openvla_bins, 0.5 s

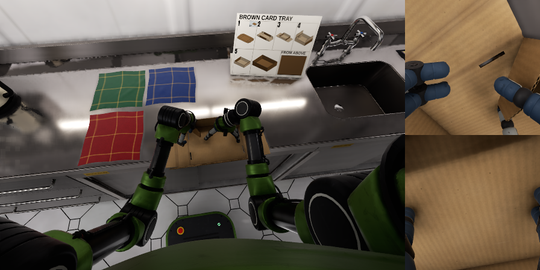R 93 14 857, 0 48 88, 100 2 -1, 126, tips 0 -76 146, 12 74 147, -12 74 146. L -72 9 834, -4 52 85, 52 -72 46, 43, tips 0 30 129, 12 -30 131, -12 -30 131. Base. Camera 773, 0 -48 -87

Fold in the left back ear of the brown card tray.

128 128 128 128 128 128 239 128 129 128 128 128 128 128 128 128 139 121 134 128 128 128 90 128 128 128 128 128 128 128 128 128 128 128 128
